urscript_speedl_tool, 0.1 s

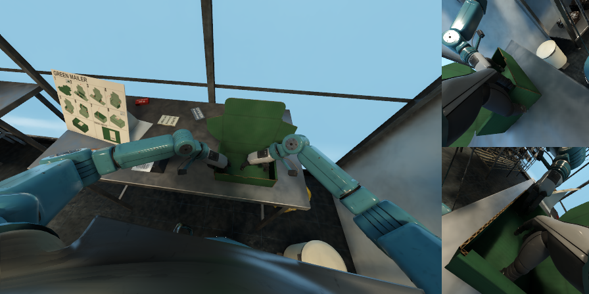R 142 580 317, -1 100 8, -99 -2 13, 56, tips 14 -7 122, 21 95 126, 4 33 71. L -9 560 309, 4 98 21, -99 1 12, 19, tips 15 -29 126, 22 -64 126, 4 -63 125. Base. Head 11 53. Camera 596, 0 80 60, 100 0 0

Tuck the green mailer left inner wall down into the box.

speedl(in_tool([0.000, 0.000, 0.000, 0.00, 0.00, 0.00]), a=5) # right
rq_move(165) # right
set_thumb([0.000, 0.000, 0.000]) # right
set_index([0.002, -0.017, -0.001]) # right
set_middle([0.000, 0.000, 0.000]) # right
speedl(in_tool([0.000, 0.000, 0.000, 0.00, 0.00, 0.00]), a=5) # left
rq_move(243) # left
set_thumb([0.000, 0.000, 0.000]) # left
set_index([0.000, 0.000, 0.000]) # left
set_middle([0.000, 0.000, 0.000]) # left
set_base([0.000, 0.000, 0.00])
set_head([0.00, 0.00])
